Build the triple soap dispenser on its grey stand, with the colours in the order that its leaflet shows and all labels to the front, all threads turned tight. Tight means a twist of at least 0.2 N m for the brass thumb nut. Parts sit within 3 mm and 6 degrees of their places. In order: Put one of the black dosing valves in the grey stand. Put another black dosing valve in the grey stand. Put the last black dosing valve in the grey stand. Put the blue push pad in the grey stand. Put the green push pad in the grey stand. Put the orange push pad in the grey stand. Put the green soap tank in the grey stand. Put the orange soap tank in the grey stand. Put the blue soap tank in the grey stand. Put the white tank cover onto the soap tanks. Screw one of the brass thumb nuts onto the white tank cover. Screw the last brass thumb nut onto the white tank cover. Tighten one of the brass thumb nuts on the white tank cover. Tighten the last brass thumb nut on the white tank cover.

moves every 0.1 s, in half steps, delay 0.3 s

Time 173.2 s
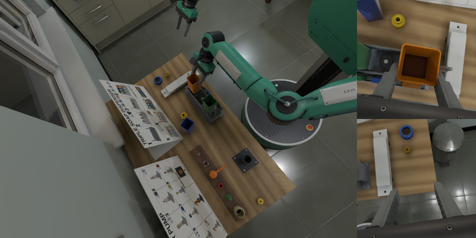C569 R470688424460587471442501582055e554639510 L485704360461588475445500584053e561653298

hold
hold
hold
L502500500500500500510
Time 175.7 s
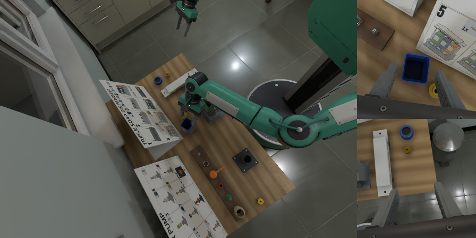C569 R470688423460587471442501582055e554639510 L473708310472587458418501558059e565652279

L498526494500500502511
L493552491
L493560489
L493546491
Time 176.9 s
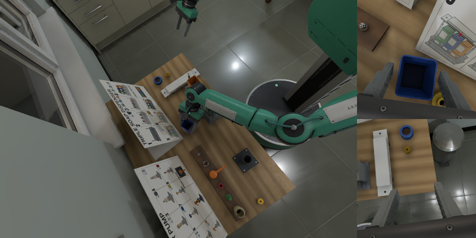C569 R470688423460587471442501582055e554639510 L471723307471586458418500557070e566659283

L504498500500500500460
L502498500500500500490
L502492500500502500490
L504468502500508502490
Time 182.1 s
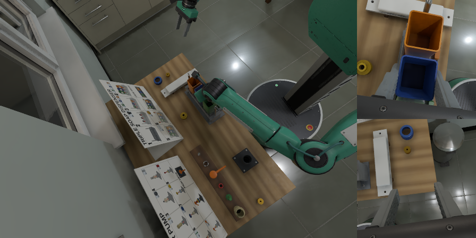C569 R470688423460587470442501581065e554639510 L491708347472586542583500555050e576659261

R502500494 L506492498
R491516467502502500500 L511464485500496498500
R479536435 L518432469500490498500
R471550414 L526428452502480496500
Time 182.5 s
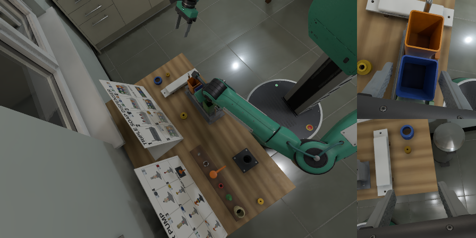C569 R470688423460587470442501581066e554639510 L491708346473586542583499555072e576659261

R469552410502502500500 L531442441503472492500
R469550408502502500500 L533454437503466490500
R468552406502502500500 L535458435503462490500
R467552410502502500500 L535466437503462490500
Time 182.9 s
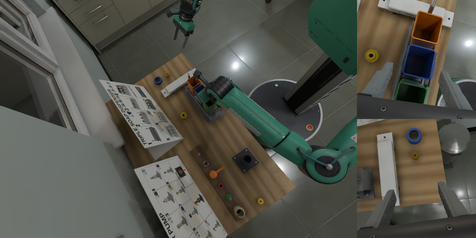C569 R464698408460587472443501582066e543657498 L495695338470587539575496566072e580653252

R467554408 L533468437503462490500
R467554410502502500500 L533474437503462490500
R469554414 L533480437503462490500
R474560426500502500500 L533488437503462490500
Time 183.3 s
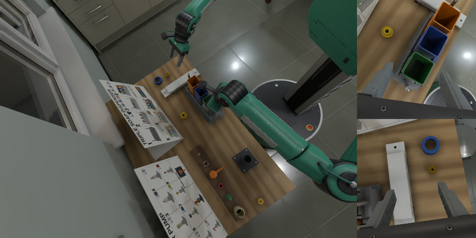C569 R457709389461588473443500582066e533671479 L502687324467589532553490584072e587649242

R481564443500502500500 L533494437503462492500
R492542471 L533502439503464490500
L533508437503464490500
L533514437503462490500
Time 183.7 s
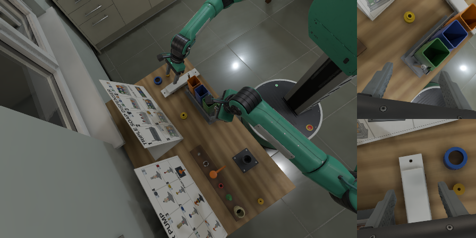C569 R451722373461589474444500583066e527680462 L508685311465590525527484595072e595647234

R502498502 L533520439503462490500
L533524437503462490500
L531528435503462490500
L533528437503462490500
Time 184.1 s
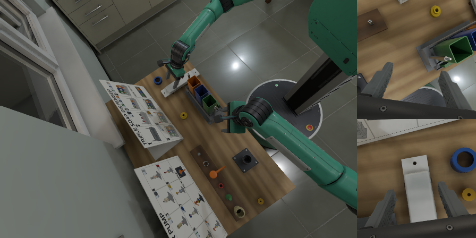C569 R450724372461588474445500583066e527680461 L515688298466592518499481598072e604648228

L533526439503462490500e540502479
L533526437503462490500
L531526437503462490500
L531526439503462490500
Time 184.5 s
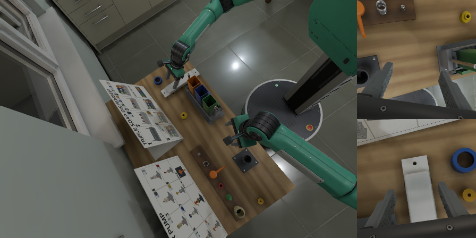C569 R450724371461588474445500583066e527680461 L521694285469594511471479593072e613649223

L533526437503462492500
L533528437503462492500
L533528437503462490500
L531526437503462490500
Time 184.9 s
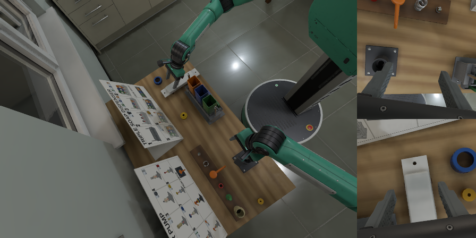C569 R450724371461588474445500583066e527680461 L528700271473596505445480581072e622650220

L531526439501464490500
L531526439501464490500
L533526437503462490500e527496492
L533526439503462490500
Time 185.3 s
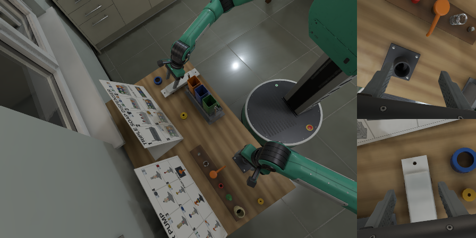C569 R450724371461588474445500583066e527680461 L534706258479598501424483562072e630651218

L533526437503462490500
L533528437503462490500
L531526437503462490500
L531526439503462490500
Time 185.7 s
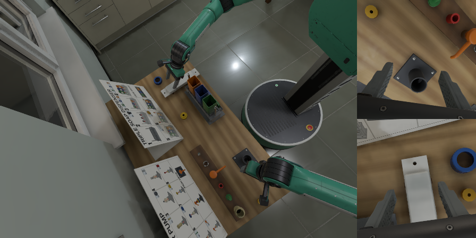C569 R450724371461588474445500583066e527680461 L541712245487599499408488538072e636651216

L533528439503462490500
L531528439503462492500
L529530441501464492500
L526540450501470492500
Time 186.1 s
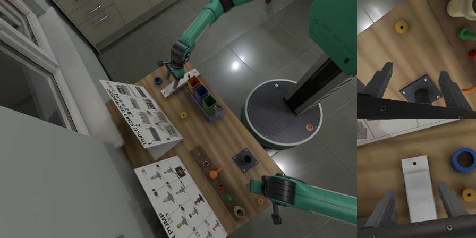C569 R450724371461588474445500583066e527680461 L547718232495600499401495511072e641652215

L521546464502478494500
L511532483500488498500
L504510496500496500500
hold
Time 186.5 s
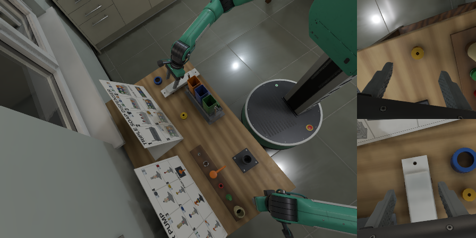C569 R450724371461588474445500583066e527680461 L552726221501600500401501489072e644654215

L502496502
hold
hold
R500498502 L500498502
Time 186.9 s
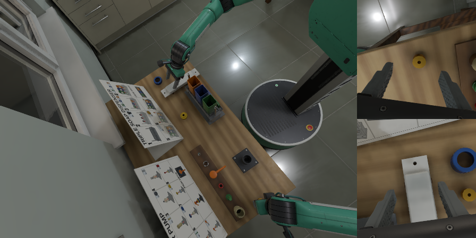C569 R450724371461588474445500583066e527680461 L553728220501600500401501487072e644654215

R500498504 L500498504
L500498504
hold
hold
hold
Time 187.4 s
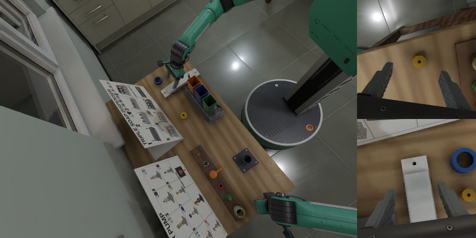C569 R450724372461588474445500583066e528680461 L553728220501600500401501487072e644655215

R502526502
R502552502
R502562502
R502550502
R504540502
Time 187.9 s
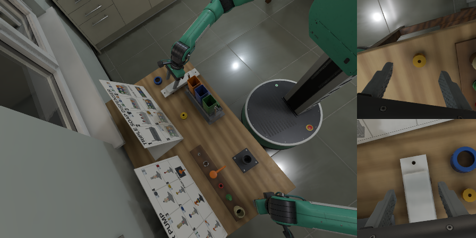C569 R450730372461588474445500583066e528682460 L553728220501600500401501487072e644655215

R502530502
R502516500
hold
hold
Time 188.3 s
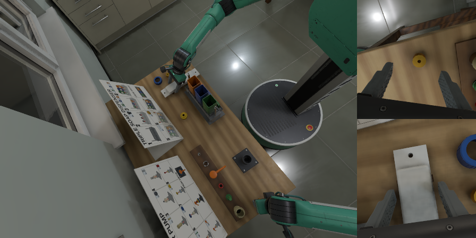C569 R450739372461588474445500583066e530685459 L553728220501600500401501487072e644655215

hold
R500498504500500500460
R500498502500500500460
R500498502500500500460
R502498502500500500490
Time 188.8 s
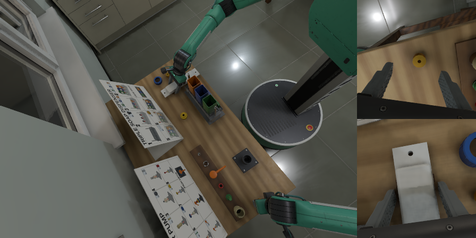C569 R450740372461588474445500583065e530685459 L553728220501600500401501487072e644655215

R502480502500498500490
R502448500498496500490
R500414500498492500500
R502394500500488500500
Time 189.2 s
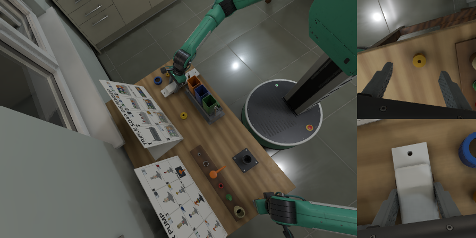C569 R450740372461588474444500583053e530685459 L553728220501600500401501487072e644655215

R500386500500484500500
R500386500500484498500
R504388500500484498500
R512386495500480500500
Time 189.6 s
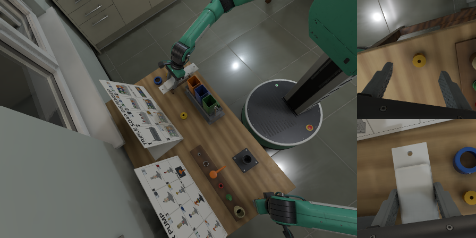C569 R450722372463588471439500579053e527678463 L553728220501600500401501487072e644655215

R529400486500474500500
R548416472500468500500
R569442460500464498500
R580466451500462498500
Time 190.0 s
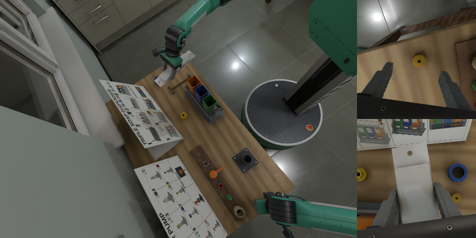C569 R452699371467588467429500570053e523669464 L553728220501600500401501487072e644655215

R586486449498462500500
R592496447498460500500
R590498449500460498500
R582500451500462498500
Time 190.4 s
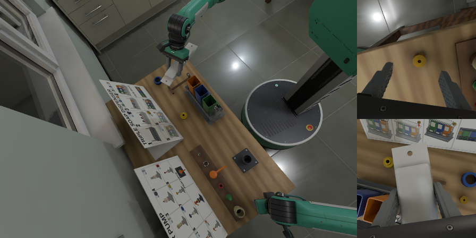C569 R466688362477588459413500549053e521667463 L553728220501600500401501487072e644655215

R575500456500462500500
R569502460500460500500
R562500467500460500500
R554502470500462498500
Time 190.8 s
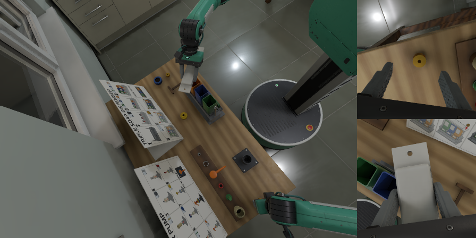C569 R484688352489588454403500523053e521669459 L553728220501600500401501487072e644655215

R548502474500462498500
R542502477500462500500
R538502479498462500500
R537504481500462500500
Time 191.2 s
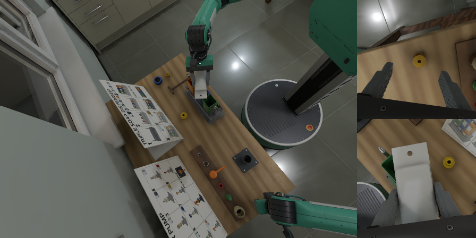C569 R496689345503588453400501495053e519671454 L553728220501600500401501487072e644655215

R537506481500462500500
R537506481500462500500
R533510485500466500500
R525518488500474500500
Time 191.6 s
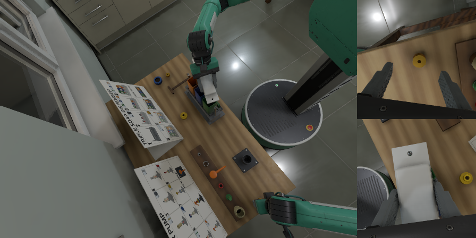C569 R504690340516588455406500467053e518671449 L553728220501600500401501487072e644655215

R517518493500482500500
hold
hold
R500498504
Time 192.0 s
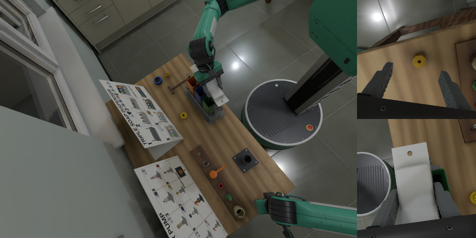C569 R510693336526588460415500447053e518673444 L553728220501600500401501487072e644655215

hold
hold
R474502496
R449504492500498502500
R451506492
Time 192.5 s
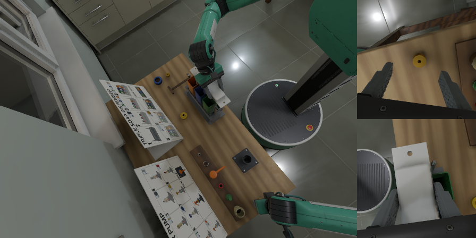C569 R510694336526588461416500445053e518673444 L553728220501600500401501487072e644655215

R471508494
R488508499
R496508502
R500510504
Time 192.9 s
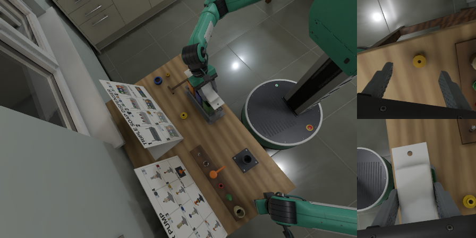C569 R502695334527588461417500444053e516672441 L553728220501600500401501487072e644655215

R502514502
R502516502
R502518502
R500516502
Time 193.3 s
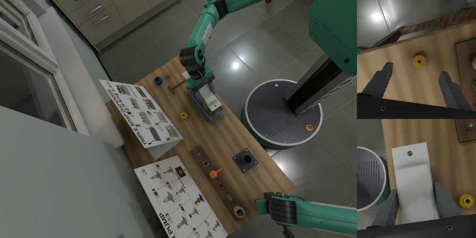C569 R501698334526588461417500444053e517673441 L553728220501600500401501487072e644655215

R500512502
hold
R502500504
hold
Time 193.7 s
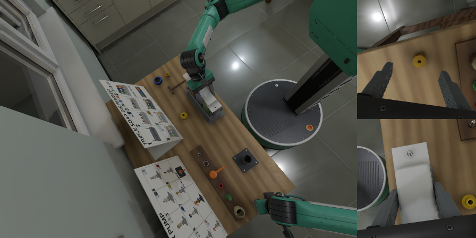C569 R501701334526588461417500444053e517674441 L553728220501600500401501487072e644655215

hold
L496524500500500500474
L492550499
L496554498
L500540500
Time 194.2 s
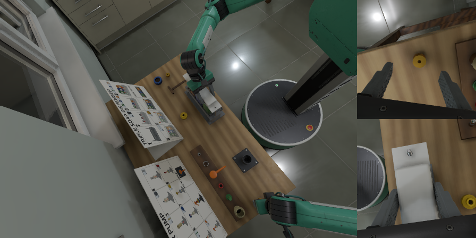C569 R501702334526588461417500444053e518674441 L553728220501600500401501487068e643655216

L502520502498500500500
R502500502
hold
hold
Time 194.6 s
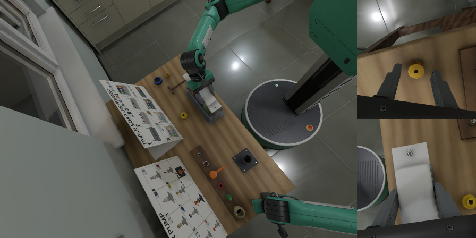C569 R501702334526588461417500444053e518674441 L552739220501600500401501487046e641659217

R502500502500500500523 L500498502500500500460
L500498502500500500460
L502498502500500500462
hold
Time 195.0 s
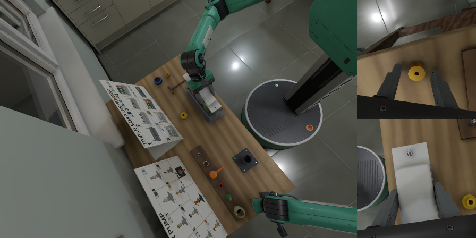C569 R501702334526588461417500444054e518674441 L552739220501600500401501487046e641659217

R500492504 L500492506
R495460510 L492474523e486490499
R488426521 L481452544
R469422539504502504500 L471442568500502500500
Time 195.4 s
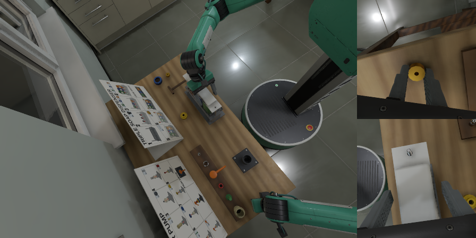C569 R501702334526588461417500444076e518674441 L552739220501600500401501487024e641659217

R452440556508502505500 L463444589
R433466572513504507500 L458446600500502500500
R424486580517504509500 L460448598500502500500
R420496585519504511500 L460448598
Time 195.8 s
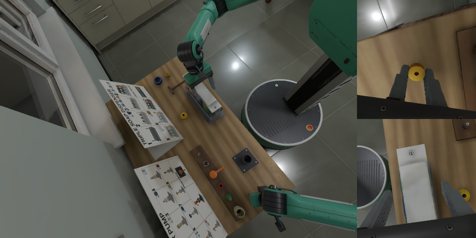C569 R496690339524590463416500445076e515666444 L547730230501600500401501488024e636657217

R420498585517504511500 L460448598500502500500
R420500585517506511500 L460450598e426492526
R421504587517506511500 L458448600500502500500
R422514582517504511500 L460448598500502500500
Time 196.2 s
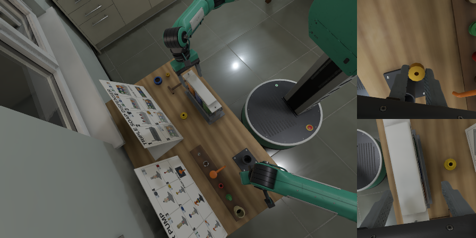C569 R480687356517595473415500447076e514659451 L538720251501600500401501489024e624657221

R426530580517504509500 L460448598502502500500
R433550572517504509500 L460448598502502500500
R441566565515504509500 L460450598
R450582554513504509500 L459448596500502502500
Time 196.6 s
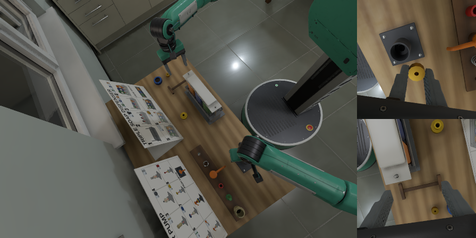C569 R463689373510598484413501450076e513655455 L529709271501600499400501490024e608655228

R456588548511502507500 L461448595500504502500
R459592543509502507500 L461448595
R461592541509502507500 L461450595500502500500
R469592535508502505500 L459450596
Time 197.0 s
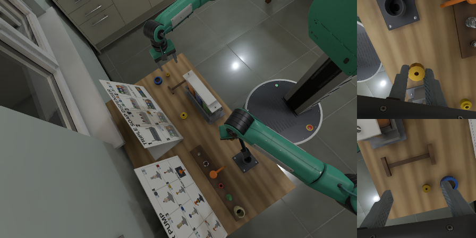C569 R450704386505600493412501453076e514657455 L520699292501600500400501492024e592652238

R478586526506502504500 L461454593500502500500
R489554513 L470470577
L479486558
R504496498 L490496529
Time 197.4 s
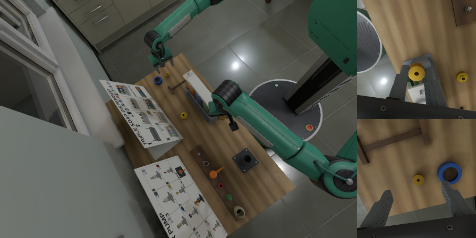C569 R442724394502600499411501454076e515662452 L511689312501600500400501493024e578647253

R504494498500500502500 L499498510502502502500
hold
hold
hold
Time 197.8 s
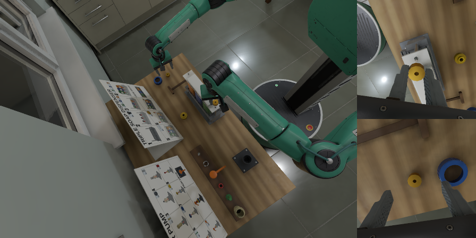C569 R441729395501600500411501454076e515663452 L506686322501600500400501494024e573646259

R504498500
L504498498
L506498496
hold
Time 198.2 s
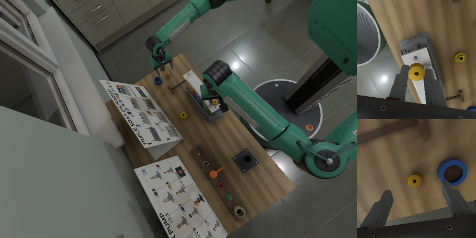C569 R441729395501600500411500454076e515663452 L506686322501600500400501495024e573646259

hold
hold
L502514500
L502530502
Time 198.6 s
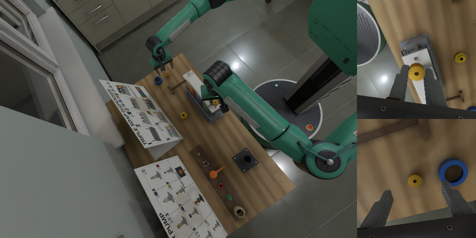C569 R441729395501600500411500454076e515663452 L507686322501600500400501495024e574646259

L504534502
L504526500
L504520498
L504516498
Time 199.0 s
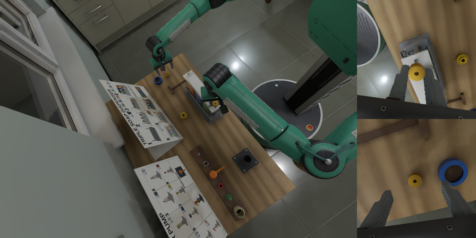C569 R441729395501600500411500454076e515663452 L507691322501600500400501495024e574649259

L502512500
L502512500
hold
hold
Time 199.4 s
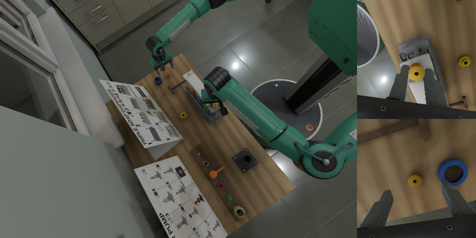C569 R441729395501600500411500454076e515663452 L507695322501600500400501494024e575651259

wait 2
R504522500500506502470
R506544502502510502500
R508552501502508500500
R504540500
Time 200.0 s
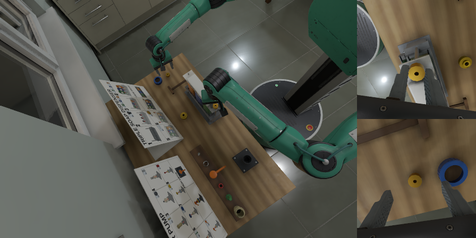C569 R441729395500600499411500455076e516664452 L507696322501600500400501494024e575651259

R504522500
hold
hold
R502496498
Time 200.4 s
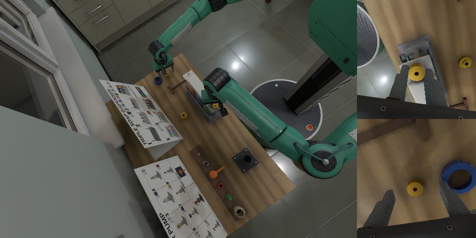C569 R441737395499600499409498459048e517667451 L507696322501600500400501494024e574651259

hold
hold
hold
hold
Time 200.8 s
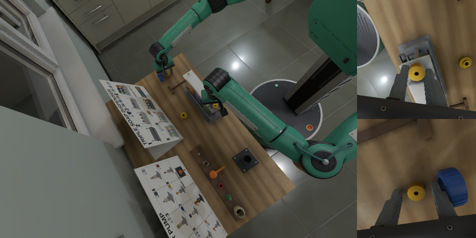C569 R442740395500600500409500459046e516668450 L507696322501600500400501494024e575651259

hold
R504496498
hold
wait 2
R502496500500496500500
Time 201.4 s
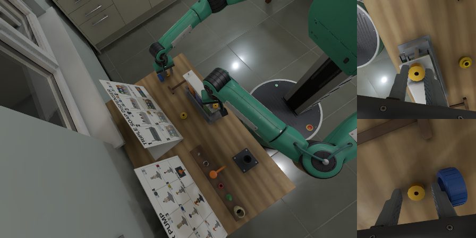C569 R442739395500600500409500459046e516668450 L507696322501600500400501494024e575651259

R502494500500492500500
R502494500500492500500
hold
hold
R502498500498500502460
